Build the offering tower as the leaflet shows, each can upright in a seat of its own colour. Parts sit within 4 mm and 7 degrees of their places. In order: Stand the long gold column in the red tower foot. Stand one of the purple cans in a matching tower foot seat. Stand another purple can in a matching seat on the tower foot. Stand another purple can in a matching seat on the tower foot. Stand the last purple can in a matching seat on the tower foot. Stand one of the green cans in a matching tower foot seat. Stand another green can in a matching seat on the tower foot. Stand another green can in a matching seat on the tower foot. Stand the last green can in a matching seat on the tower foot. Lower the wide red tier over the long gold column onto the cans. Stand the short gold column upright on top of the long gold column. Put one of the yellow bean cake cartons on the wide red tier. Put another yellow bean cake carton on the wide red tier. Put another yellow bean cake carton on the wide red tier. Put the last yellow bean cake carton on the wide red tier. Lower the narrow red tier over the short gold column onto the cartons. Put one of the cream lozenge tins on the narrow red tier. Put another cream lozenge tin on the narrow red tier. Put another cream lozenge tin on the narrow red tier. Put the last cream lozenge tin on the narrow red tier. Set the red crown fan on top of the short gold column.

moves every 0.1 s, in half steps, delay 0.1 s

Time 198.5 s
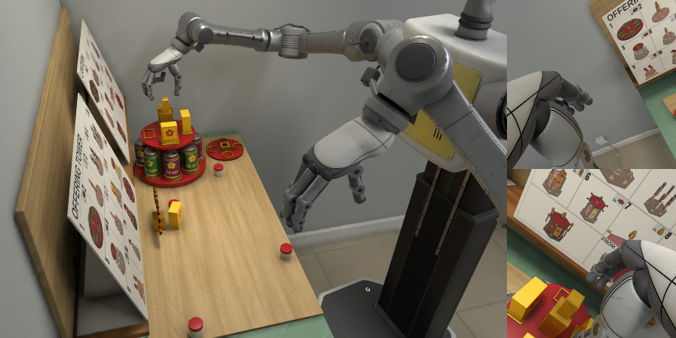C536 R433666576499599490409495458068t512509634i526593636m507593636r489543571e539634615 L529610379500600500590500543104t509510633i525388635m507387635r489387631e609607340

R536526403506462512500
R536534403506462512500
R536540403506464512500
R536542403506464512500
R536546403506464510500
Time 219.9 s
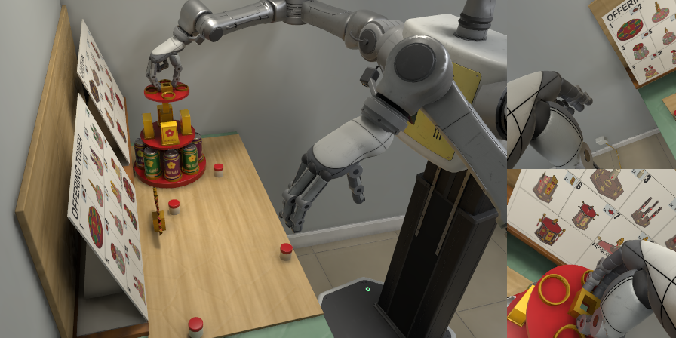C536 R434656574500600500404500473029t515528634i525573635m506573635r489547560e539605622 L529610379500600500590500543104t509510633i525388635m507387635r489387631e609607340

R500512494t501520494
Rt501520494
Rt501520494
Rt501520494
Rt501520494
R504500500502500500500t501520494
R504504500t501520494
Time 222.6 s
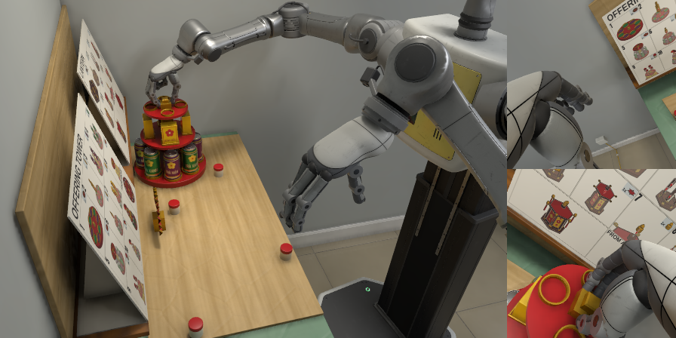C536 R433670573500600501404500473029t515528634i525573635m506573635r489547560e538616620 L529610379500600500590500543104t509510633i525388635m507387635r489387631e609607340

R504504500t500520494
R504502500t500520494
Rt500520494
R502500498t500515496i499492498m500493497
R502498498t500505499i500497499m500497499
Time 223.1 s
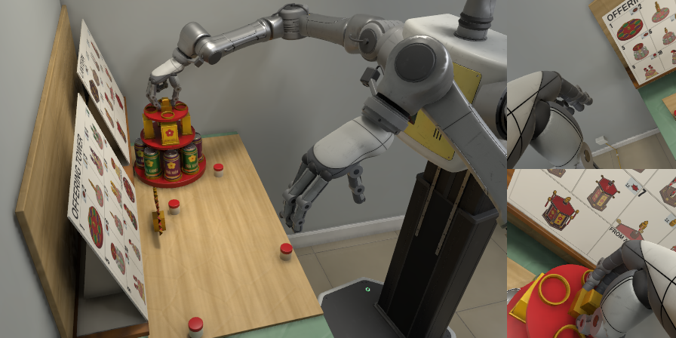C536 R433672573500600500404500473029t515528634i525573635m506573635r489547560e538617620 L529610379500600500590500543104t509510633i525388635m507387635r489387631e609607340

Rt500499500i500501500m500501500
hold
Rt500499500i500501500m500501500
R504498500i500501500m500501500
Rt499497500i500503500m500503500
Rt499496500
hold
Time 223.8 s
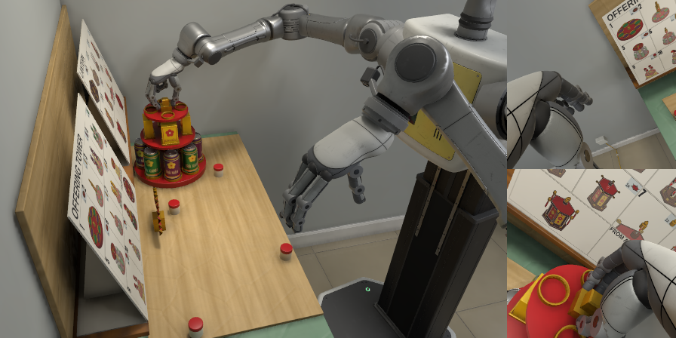C536 R433672573500600500404500473032t515527634i525576635m507576635r489547560e538617619 L529610379500600500590500543104t509510633i525388635m507387635r489387631e609607340

R504494500t499491500i500505500m500504500r500499503
R504490500t498488500i500509500m500504500r500498505
Rt499492500i500506500r500499506
Rt500499500i500502500m500502500r500499506
Rr500499506
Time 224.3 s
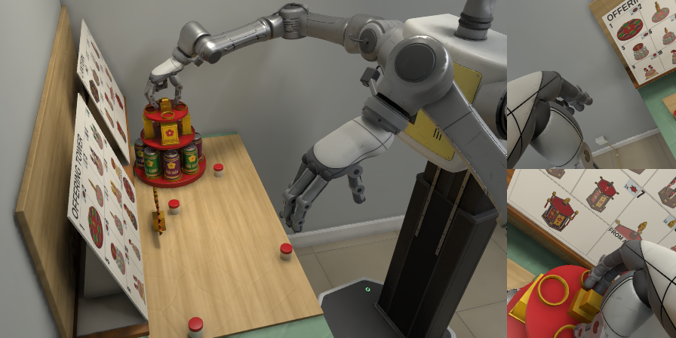C536 R433671573500600500404500473049t513517634i525583635m507581635r489545564e538616620 L529610379500600500590500543104t509510633i525388635m507387635r489387631e609607340

Ri500499500r500498505
R502494498t500501500
R504484498
R506470500t500501500
R518458498502496500500
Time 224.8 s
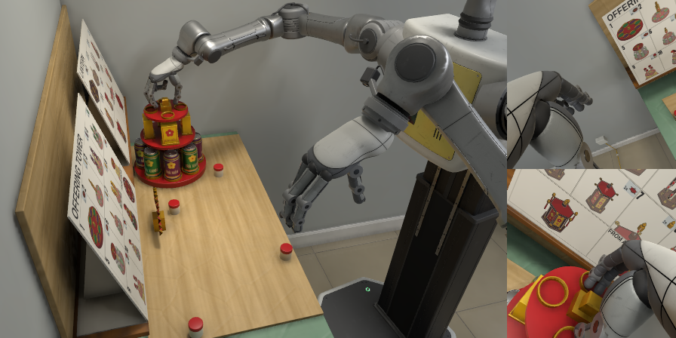C536 R433670573500600501404500473048t513519634i525582635m507582635r489543571e538616620 L529610379500600500590500543104t509510633i525388635m507387635r489387631e609607340

R532452493502492500500
R556458487500486500500
R580474484498478500500t500498500i500502500m500502500
R598494482500472498500
R604510480500470498500m500502500
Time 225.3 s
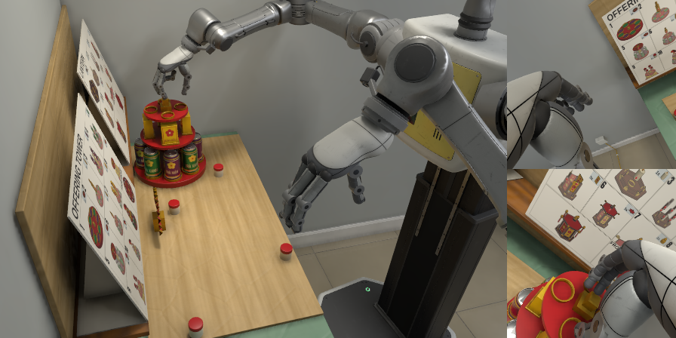C536 R444661571499600501407500464047t513519634i525583635m507583635r489543571e545603625 L529610379500600500590500543104t509510633i525388635m507387635r489387631e609607340

R600528478498472498500
R594546480498474498500
R580568484500478498500
R564584489500482498500
R548594491498486498500
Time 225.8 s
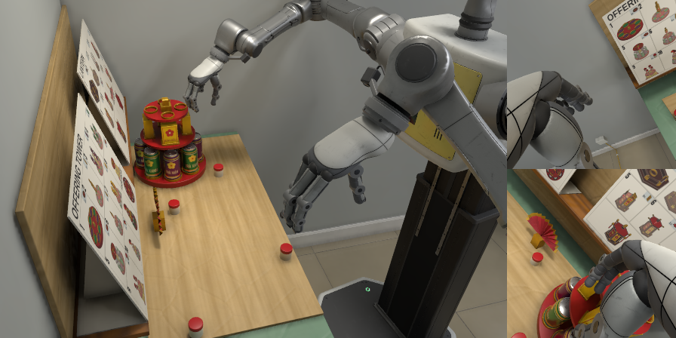C536 R466668566499600501417500444051t513518634i525584635m507585635r489543571e559604631 L529610379500600500590500543104t509510633i525388635m507387635r489387631e609607340

R536598493498490498500
R526600496500492500500
R518602496
R512602498
R508600500
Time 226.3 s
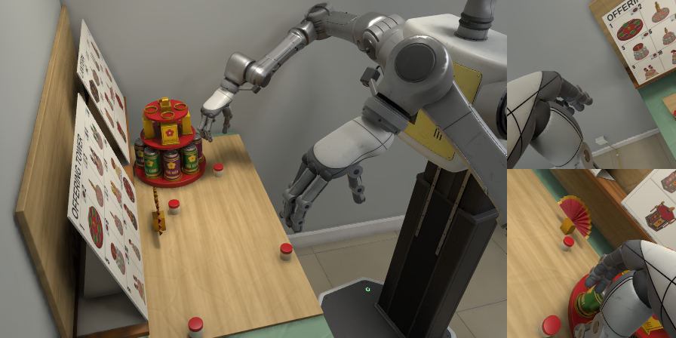C536 R476697565500600501424500436051t513518634i525584635m507585635r489543571e563621631 L529610379500600500590500543104t509510633i525388635m507387635r489387631e609607340

R506588500500498500500
R504572498
R502552500
R502534500
R504516500
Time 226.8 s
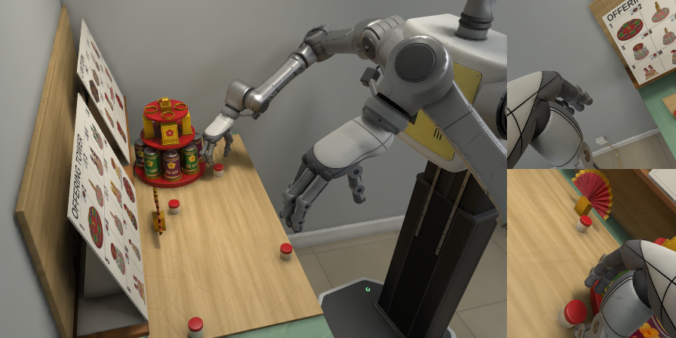C536 R476719564500600501424501435051t513518634i525584635m507585635r489543571e564637626 L529610379500600500590500543104t509510633i525388635m507387635r489387631e609607340

R504504500
hold
R502498500
hold
R502508500
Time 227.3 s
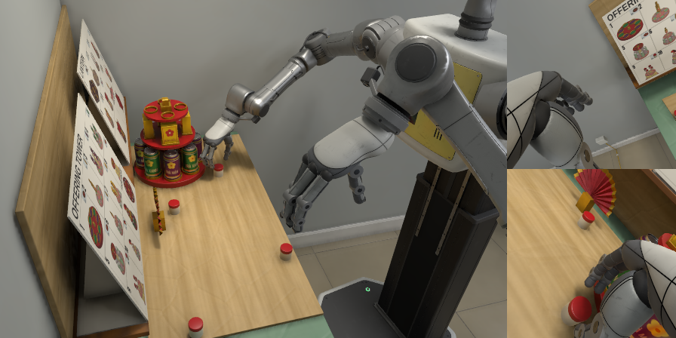C536 R476721564500600501424501435051t513518634i525584635m507585635r489543571e564639625 L529610379500600500590500543104t509510633i525388635m507387635r489387631e609607340

R502520498498502500500t500502500i500499500m500498500
R502524498t501505500i500495500m500495500
R502522498m500495500
R502512500t501504500i500496500m500495500
Rt500503500i500496500m500495500
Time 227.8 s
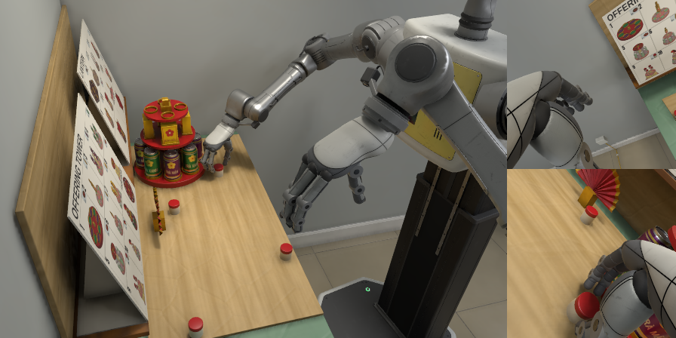C536 R476727564500600500424500435042t514522634i525580635m507580635r489543571e564643624 L529610379500600500590500543104t509510633i525388635m507387635r489387631e609607340

Rt500503500i500496500m500495500
Rt500503500i500496500m500495500
Rt500503500i500496500m500495500
Rt500503500i500496500m500495500
Rt500503500i500496500m500495500
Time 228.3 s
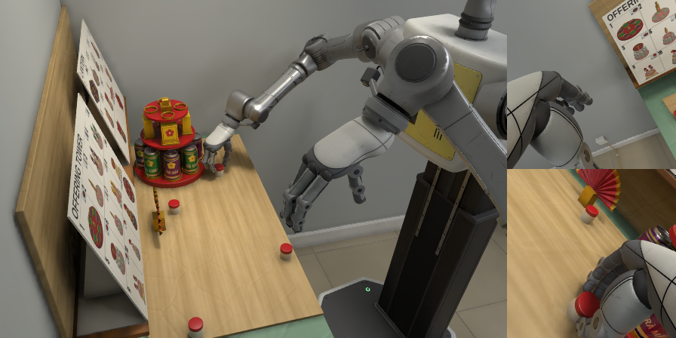C536 R476727564500600500424500435031t514526634i525574635m507573635r489543571e565643624 L529610379500600500590500543104t509510633i525388635m507387635r489387631e609607340

Rt500499500i500496500m500499500
Ri500496500
Rt500501500i500501500m500498499
Rt501510498i500498499m500495498r500500499
Rt502518496i499495498m500492497r500500497
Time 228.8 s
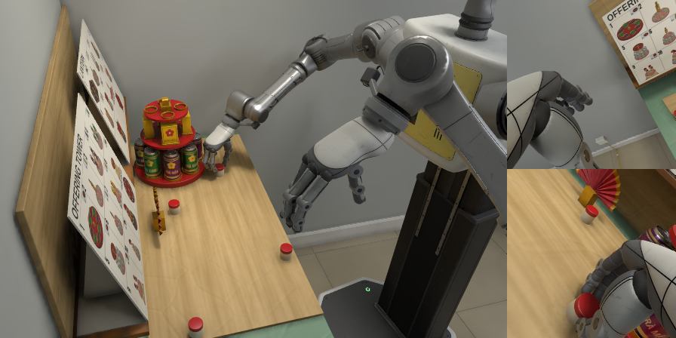C536 R476727564500600500424500435030t514525634i525571635m507571635r489543571e565643624 L529610379500600500590500543104t509510633i525388635m507387635r489387631e609607340

R502496500t501515497
R502486500t501513497r500500497
R502472500t501513497i499494498r500500497
R502452498t501514497m500492497r500500497e500476510
R502436498t501514497i499493499r500500497
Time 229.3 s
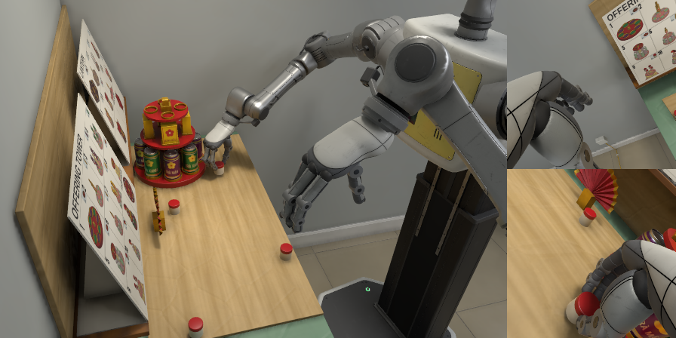C536 R476723564500600500424500435027t515527634i525570635m507570635r489543566e565642625 L529610379500600500590500543104t509510633i525388635m507387635r489387631e609607340

R504418500t501515497r500501497
R502404500t501515496m499491497r500501497
R498394498t501517496i499492498m499490497r500501497
R492392498t501519495i499491497m499489496r500501498
R486392498500500500500t501519495
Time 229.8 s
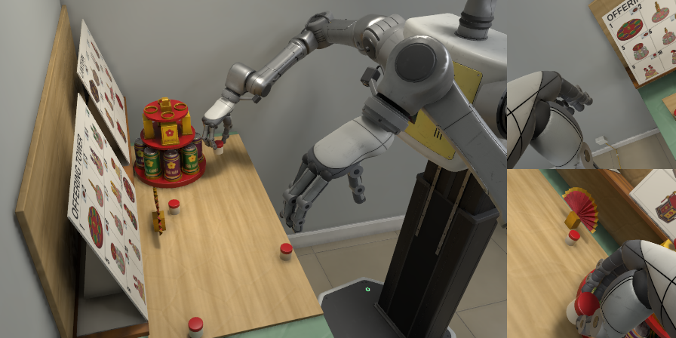C536 R476700564500600500424500435026t515528634i525570635m507570635r489544562e564626630 L529610379500600500590500543104t509510633i525388635m507387635r489387631e609607340

R480394498t501519495m500490496r500502499
R472396497500502500500t501519495
R462400497t501519495
R448408495500504500500t501519495
R436418493500504500500t501519495
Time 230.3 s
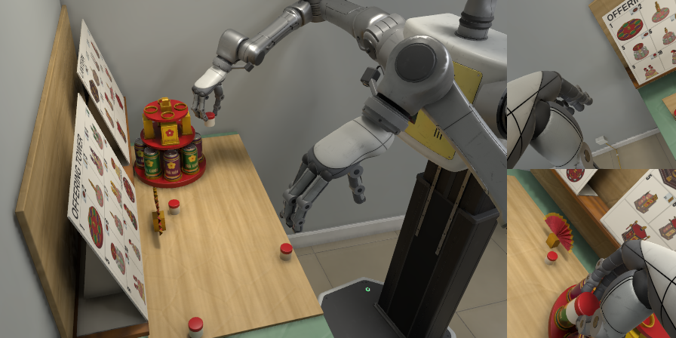C536 R468673564499600500423500436026t515528634i526570635m507570635r489547560e558604631 L529610379500600500590500543104t509510633i525388635m507387635r489387631e609607340

R422434493500504500500t501519495e439470471
R412448496500506500500t501519495e437500469
R410462496500506502500t501519495
R418474496500506502500t501519495
R438496493t501519495
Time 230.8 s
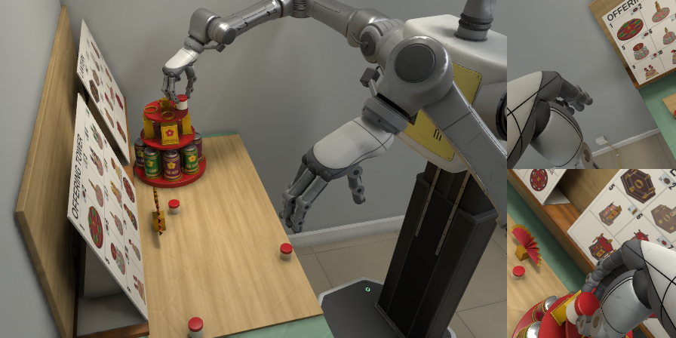C536 R446660563500600500420500440026t515528634i526570635m507570635r489547560e543599624 L529610379500600500590500543104t509510633i525388635m507387635r489387631e609607340

R456512495500504502500t501519495
R478524496t501519495
R494526498t501519495
R502518498t501519495
Rt501519495
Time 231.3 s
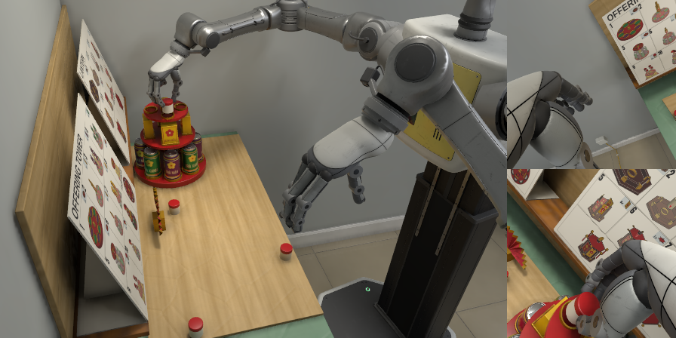C536 R437664562500600499419500442026t515528634i526570635m507570635r489547560e535610619 L529610379500600500590500543104t509510633i525388635m507387635r489387631e609607340

Rt501519495
Rt501519495
Rt501519495
R502500500502500502500t501519495
R500504502t501519495
R500508500t501519495
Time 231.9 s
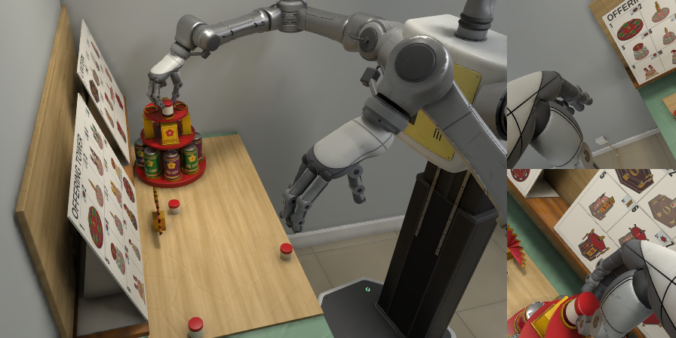C536 R436665562499600500419499442026t515528634i526570635m507570635r489547560e535611619 L529610379500600500590500543104t509510633i525388635m507387635r489387631e609607340

R502508500t501519495
R504506500t501519495
R504506500t501519495
R504504498t501519495
R504502498t501515496i499494498m500492497
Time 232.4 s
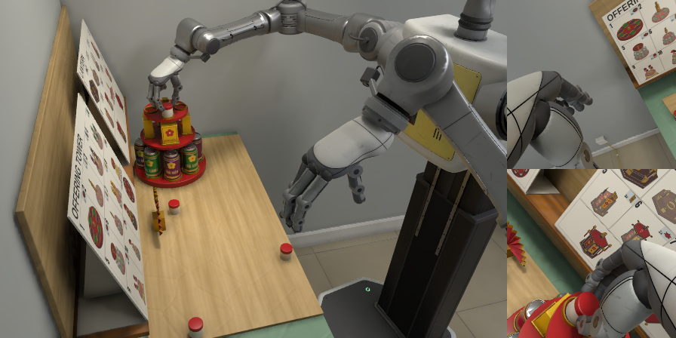C536 R436668562499600500419499442026t515528634i526570635m507570635r489547560e535612619 L529610379500600500590500543104t509510633i525388635m507387635r489387631e609607340

R502500500t500505499i500498499m500497499
R502500500t500499500i500501500m500501500
hold
Ri500501500m500501500
R504498500t500499500i500501500m500501500
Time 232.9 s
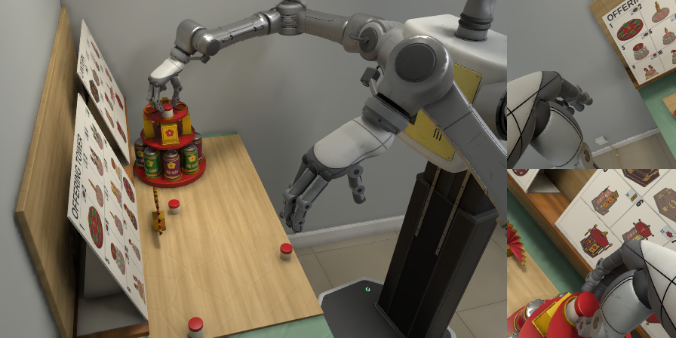C536 R436668562499600500419499442030t514526634i526571635m507571636r489547560e535613618 L529610379500600500590500543104t509510633i525388635m507387635r489387631e609607340

Rt500497500i500503500m500503500
Rt499493500i500508500m500509500r500499503
Rt499491500i500510500m500511500r500498506
Ri500510500m500510500r500497507
Rt500497500r500498507
hold
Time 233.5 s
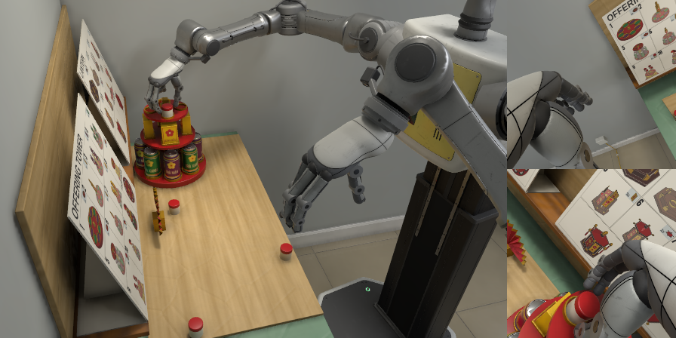C536 R436669562499600500419499442049t513517634i526582635m507583636r489544566e535613618 L529610379500600500590500543104t509510633i525388635m507387635r489387631e609607340

R504494498r500500503
R504482498
R508470494500498500500
R522466484500494500500
R535472467500488500500
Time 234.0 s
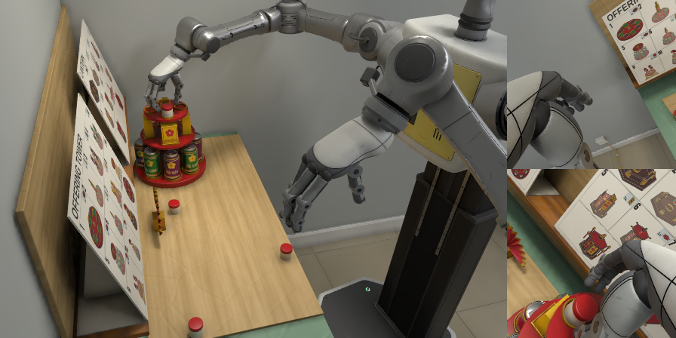C536 R437666562499600500419499442052t513517634i526585635m507585636r489543571e535611619 L529610379500600500590500543104t509510633i525388635m507387635r489387631e609607340

R555490449500482500500
R569508437500478500500
R577524429500476500500
R579534426500474498500
R579542424500472498500
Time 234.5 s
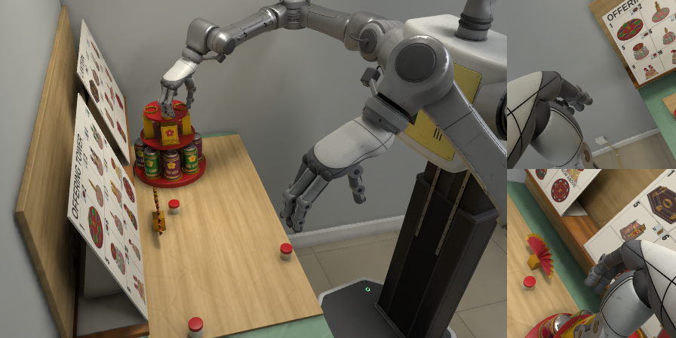C536 R450665548498600501429499429052t513517634i526585635m507585636r489543571e538609621 L529610379500600500590500543104t509510633i525388635m507387635r489387631e609607340

R577544425500472498500
R577546427500474498500
R577546427498474500500
R579546426498474500500
R579546426500474498500
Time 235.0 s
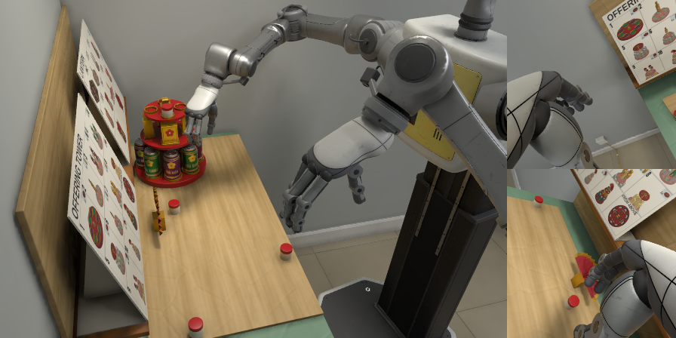C536 R470677529499600501448500414052t513517634i526585635m507585636r489543571e537619619 L529610379500600500590500543104t509510633i525388635m507387635r489387631e609607340

R577546429500474498500
R575548427498474500500
R577548427498474500500
R577546429500474498500
R577546429500474498500
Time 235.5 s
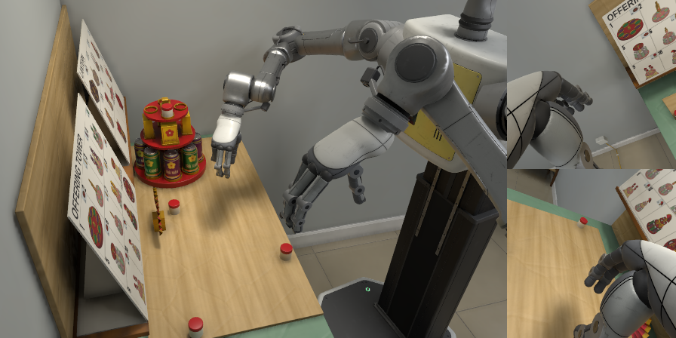C536 R487689511499600501468500405052t513517634i526585635m507585636r489543571e535635612 L529610379500600500590500543104t509510633i525388635m507387635r489387631e609607340

R577546429500474500500
R577546427498474500500
R577548427498476500500
R575550429500476498500
R575550431500474498500
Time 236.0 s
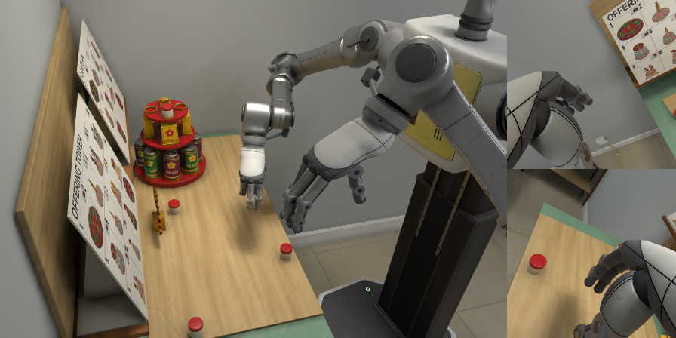C536 R509703490499600500493500400052t513517634i526585635m507585636r489543571e533653599 L529610378500600500590500543104t509510633i525388635m507387635r489387631e609607340

R573548433498474500500
R569546437498476500500
R557542447500482500500
R545536459500486500500
R528530475498492500500
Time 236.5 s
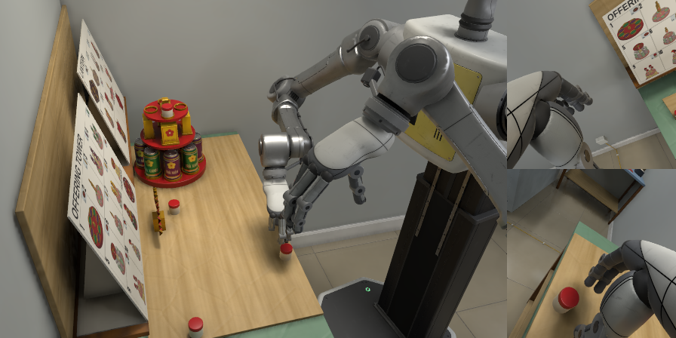C536 R526716473500600501514501401052t513517634i526585635m507585636r489543571e533667583 L529610378500600500590500543104t509510633i525388635m507387635r489387631e609607340

R514524490498496500500
R506514498
R502504502
hold
hold
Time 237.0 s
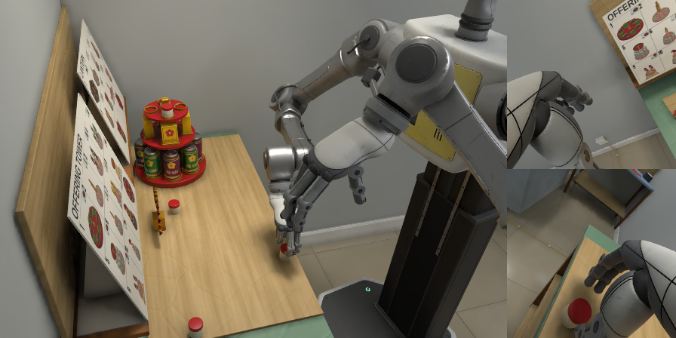C536 R530721469500600500518500402052t513517634i526585635m507585636r489543571e534671580 L529610378500600500590500543104t509510633i525388635m507387635r489387631e609607340

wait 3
R500500502
hold
hold
R502498502
hold
R502504502
R502514502
R502522502500498500500t501504500i500497500m500496499
R502524502t501505500i500495500m500494499
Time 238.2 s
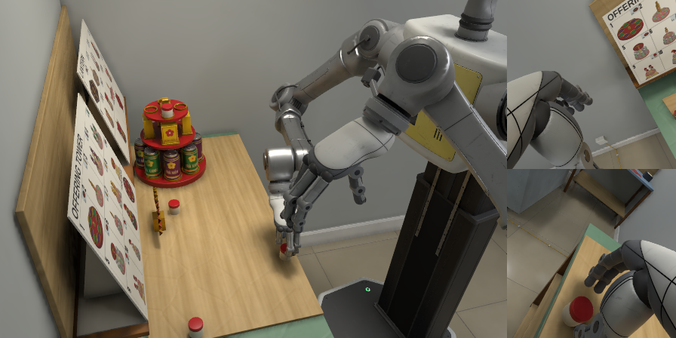C536 R530723469500600500518500402052t513517634i526585635m507585636r489543571e535671580 L529610378500600500590500543104t509510633i525388635m507387635r489387631e609607340

R502518502t501505500m500495500
Rt501504500i500495500m500496500
Rt501504500i500496500m500496500
Ri500496500m500495500
Rt501504500i500496500m500495500
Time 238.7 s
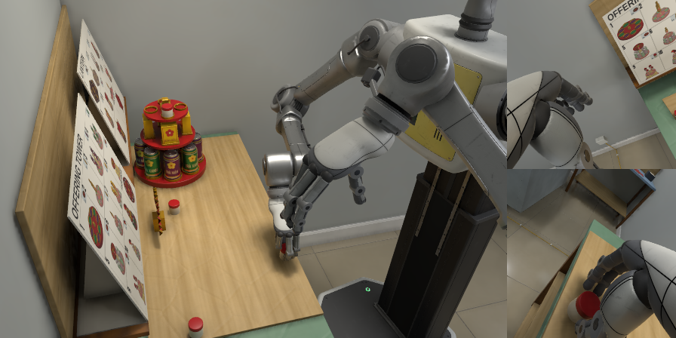C536 R530727470500600500519500402039t514523634i526578635m507578635r489543571e536672580 L529610378500600500590500543104t509510633i525388635m507387635r489387631e609607340

Rt501504500i500496500m500495500
Ri500496500m500495500
Rt500501500i500496500m499500500
Rt500499500i500496500m500501500
Ri500496500
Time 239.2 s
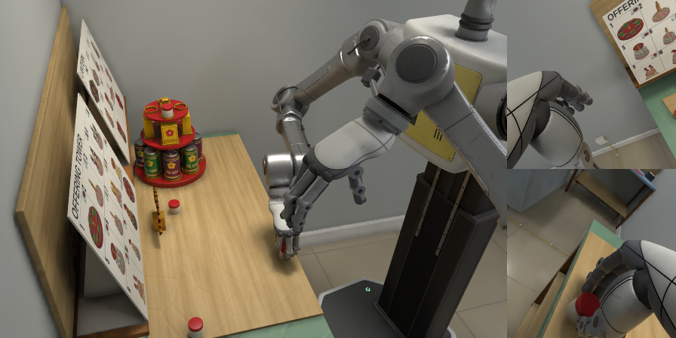C536 R530727470500600500519500402030t515526634i526572635m507573636r489543571e536672580 L529610378500600500590500543104t509510633i525388635m507387635r489387631e609607340

Rt500505499i499499500m500497499
Rt501512498i499498499m500494498r500500498
Rt501512498r500500497
R500492502t501510498i499496499r500500497
R500480502t501511497i499494498m500494498r500500497
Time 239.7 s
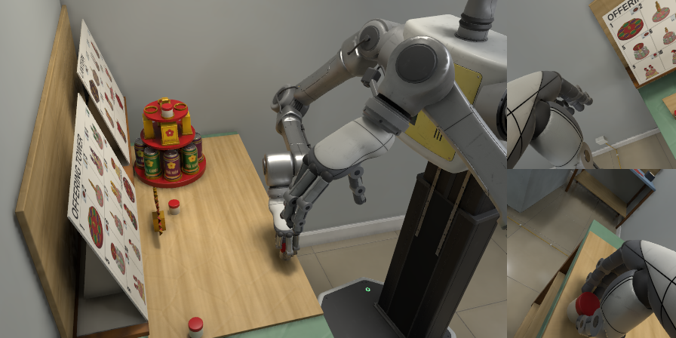C536 R530727470500600500519500402028t515528634i525571635m507572635r489543569e536672580 L529610378500600500590500543104t509510633i525388635m507387635r489387631e609607340

R496464508t501513497i499493498m500493498r500500497
R488452518t501513497r500500497e484476514
R475442534t501513497r500500497
R463436551t501514497r500501497
R449434563500498498500t501514497r500501497
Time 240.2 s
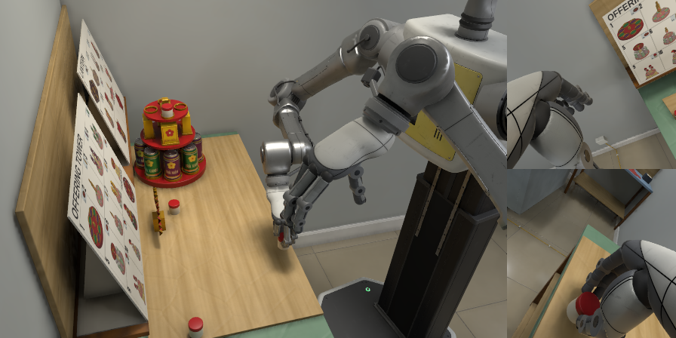C536 R527717473500600500519500402027t515528634i525571635m507572635r489544565e533667584 L529610378500600500590500543104t509510633i525388635m507387635r489387631e609607340

R443438571t501516496i499493498m499492497
R439442575500498500500t501518495i499492498m499491497r500501498
R440448579500498500500t501519495i499491498
R438450581t501519495i499490498m500490497r500502499
R436452581502498498500t501519495
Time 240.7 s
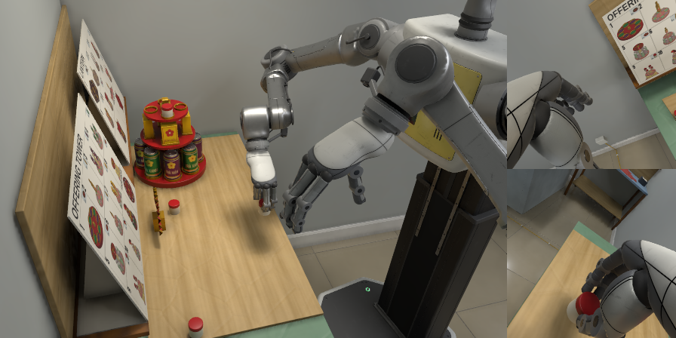C536 R513702492500600500521500402027t515529634i526571635m506572635r489545561e527643600 L529610378500600500590500543104t509510633i525388635m507387635r489387631e609607340

R436454581t501519495
R438456579500498500500t501519495
R438456581500498500500t501519495m499490496
R436454583t501519495
R436454581502498500500t501519495
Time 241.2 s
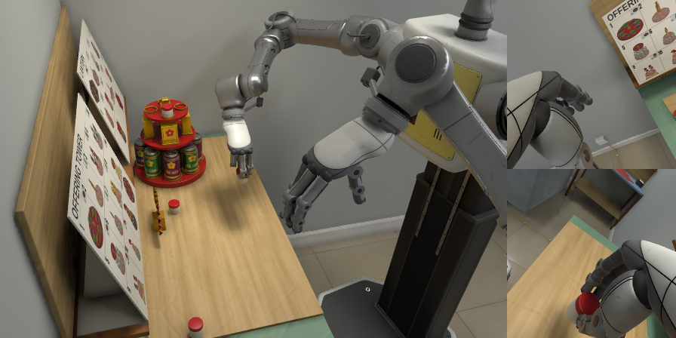C536 R496690513500600499522499403026t515528634i526570635m507572635r489547560e528619612 L529610378500600500590500543104t509510633i525388635m507387635r489387631e609607340

R438456579t501519494
R438456579502498500500t500519494
R438456581502498498500t500519494
R438456581502498498500t500519495
R438454581502498500500t500519495
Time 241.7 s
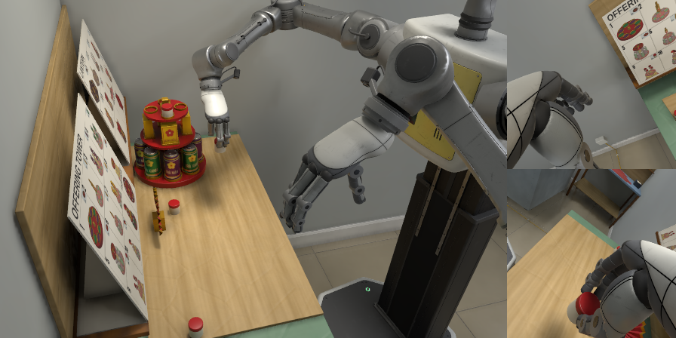C536 R479678534500600499524499403026t515529634i526570635m506571635r489547560e531606616 L529610379500600500590500543104t509510633i525388635m507387635r489387631e609607340

R438456581502498500500t500519495
R438458581502498500500t500519495
R436460581502498500500t500519495
R436462581502498500500t500519495
R438466579502498500500t500519495
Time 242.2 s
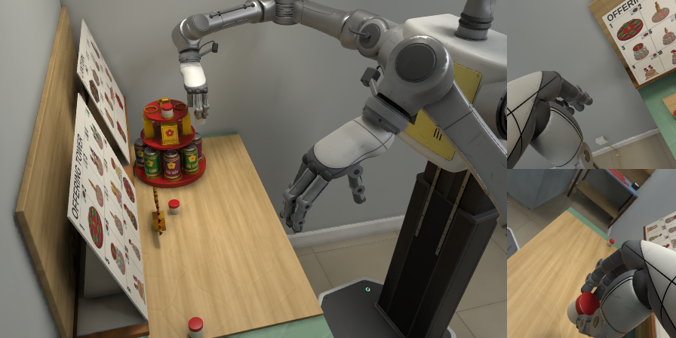C536 R462667556500600499526499403026t515528634i526570635m506571635r489547560e530603615 L529610379500600500590500543104t509510633i525388635m507387635r489387631e609607340

R441474577t500519495
R449486567504498500500t500519495
R459498553t500519495
R475512534t499519495
R490524518t499519495
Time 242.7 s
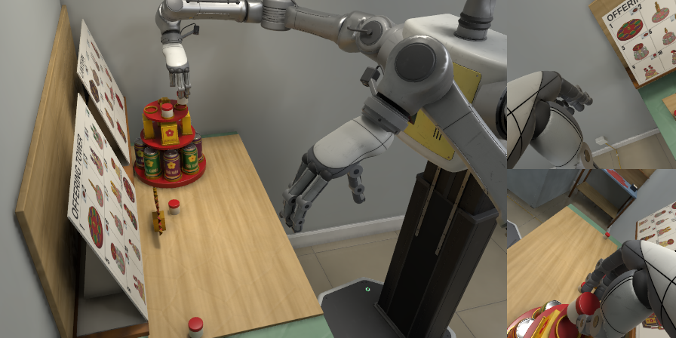C536 R447661574500600498528498404026t515528634i526570635m506571635r489547560e522607609 L529610379500600500590500543104t509510633i525388635m507387635r489387631e609607340

R500522506t499519495
R502512502502500500500t499516496i499492498m500492497
Rt498513497i499494498m501493498
Rt498513497
Rt498514497
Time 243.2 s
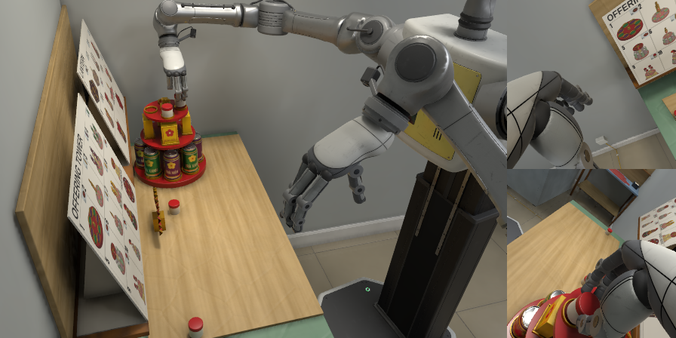C536 R445665577500600499528499404027t515528634i526570635m507571635r489547560e520610606 L529610379500600500590500543104t509510633i525388635m507387635r489387631e610607340

R504498498t498514496
Rt498514496
R506496496t498514496
R506496496t498514497
Rt498514497
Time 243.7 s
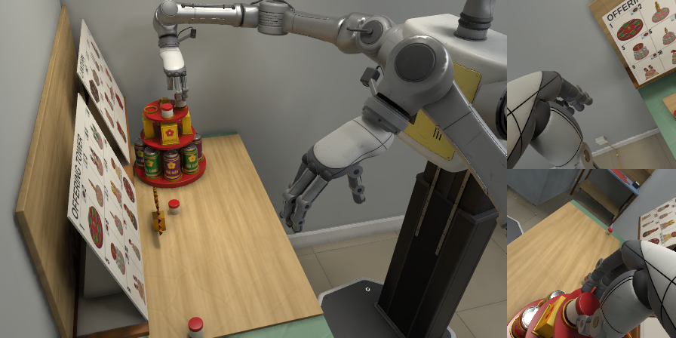C536 R445666577500600500528500404027t515528634i526570635m507571635r489547560e520610607 L529610379500600500590500543104t509510633i525388635m507387635r489387631e610607340

Rt498514497
Rt498514496
Rt498514496m499493497
Rt498514496
R504498500498500502500t498514497
R504498500498498504500t498514497
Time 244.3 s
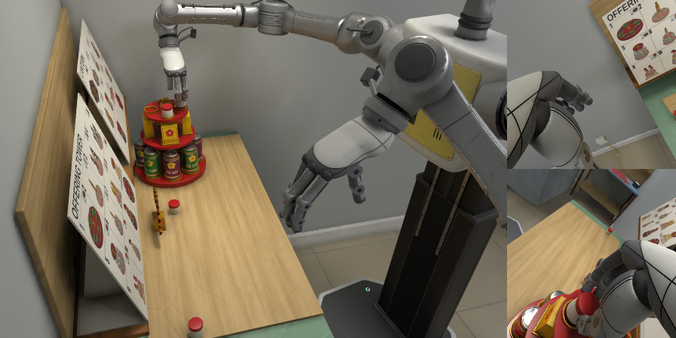C536 R445666577500600500528500404027t515528634i526570635m507571635r489547560e520610607 L529610379500600500590500543104t509510633i525388635m507387635r489387631e610607340

R504498500498498504500t498514497
R504500500t498514497
R502504500500500502500t498514497e498500496
R502506498t498514497e498498496
R504506498t498514497
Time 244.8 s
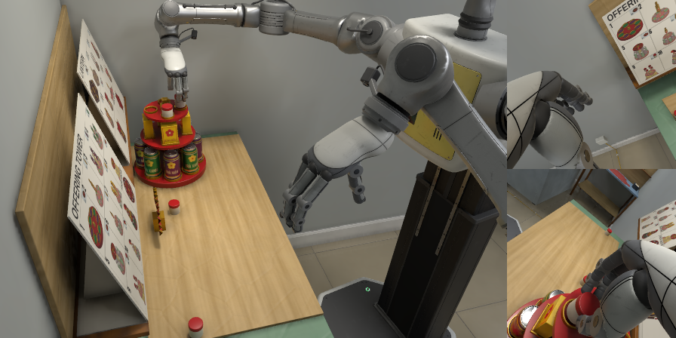C536 R445666577498600498529499404027t515528634i526570635m507571635r489547560e521610607 L529610379500600500590500543104t509510633i525388635m507387635r489387631e610607340

R504504498t498514497
R504502500t498511497i499495498m500495498
R504502500t499504499i500498499m500498499
Rt500499500i500501500m500501500
hold
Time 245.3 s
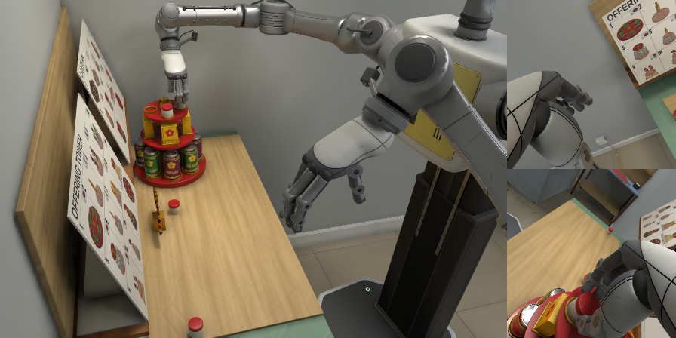C536 R445668577498600498529499404028t515527634i526570635m507571635r489547560e521610607 L529610379500600500590500543104t509510633i525388635m507387635r489387631e609607340

Ri500501500m500501500
Rt500499500i500501500m500501500
Rt500498500i500503500m500503500
Rt499494500i500507500m500506500r500499503
Rt499492500i500510500m500509500r500498506
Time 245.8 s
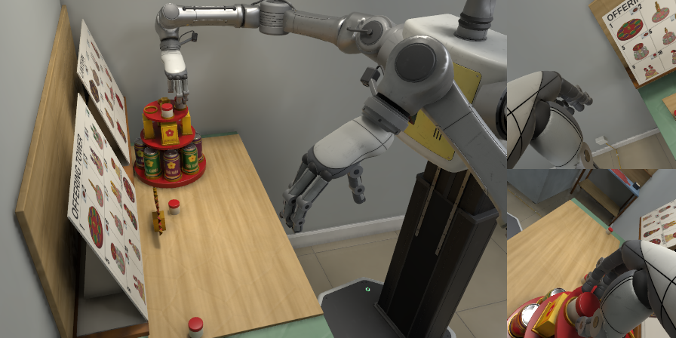C536 R445668577498600498529499404031t514526634i526572635m507574635r489547560e521610607 L529610379500600500590500543104t509510633i525388635m507387635r489387631e609607340

Ri500510500m500509500r500497507
Rr500498507
hold
R504496498r500500503
R504484498
